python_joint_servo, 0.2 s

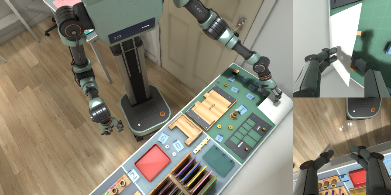R joints -5 11 114 12 -109 -85, 381 -280 108, 0 0 -100, 0 100 0, 41, tips 0 -30 145, 12 28 147, -12 28 147. L joints 21 36 42 47 -32 -18, 588 621 50, 61 19 -77, -73 -23 -64, 24, tips 0 21 146, 12 -20 147, -12 -20 147. Torso joints 817. Base. Camera 809 -175 1069, -48 13 -87, 41 91 -10
right.servo_j([-0.091, 0.197, 1.994, 0.207, -1.895, -1.486])
right.gripper.move(0.041)
right.move_thumb(0.000, -0.030, 0.145)
right.move_index(0.012, 0.028, 0.147)
right.move_middle(-0.012, 0.028, 0.147)
left.servo_j([0.367, 0.627, 0.736, 0.827, -0.562, -0.310])
left.gripper.move(0.024)
left.move_thumb(0.000, 0.021, 0.146)
left.move_index(0.012, -0.020, 0.147)
left.move_middle(-0.012, -0.020, 0.147)
torso.move(0.817)
base.move(0.000, 0.000, 0.000)

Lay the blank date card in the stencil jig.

right.move_thumb(0.000, -0.029, 0.146)
right.move_index(0.012, 0.029, 0.147)
right.move_middle(-0.012, 0.029, 0.147)
left.gripper.move(0.017)
left.move_thumb(0.000, 0.016, 0.146)
left.move_index(0.012, -0.014, 0.147)
left.move_middle(-0.012, -0.014, 0.147)
